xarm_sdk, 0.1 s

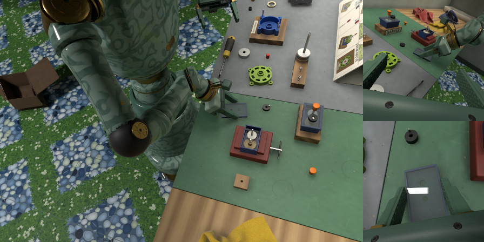R 411 -89 18, 60 24 -76, 38 -93 0, 55. L 274 151 161, 57 -79 -23, -79 -61 10, 110. Base. Camera 577 -579 798, -34 41 -84, 89 42 -16
right.set_servo_cartesian([410.8, -88.7, 17.8, -179.9, -40.1, 22.0])
right.set_gripper_position(426)
left.set_servo_cartesian([274.3, 150.8, 161.5, 156.7, -75.4, -29.8])
left.set_gripper_position(850)
base.move(0.0, 0.0, 0.0)

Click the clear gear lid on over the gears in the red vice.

right.set_servo_cartesian([411.1, -89.5, 22.5, -179.9, -40.1, 20.5])
right.set_gripper_position(351)
left.set_servo_cartesian([274.3, 150.8, 161.7, 156.7, -75.4, -29.9])
base.move(0.2, 0.0, 0.0)
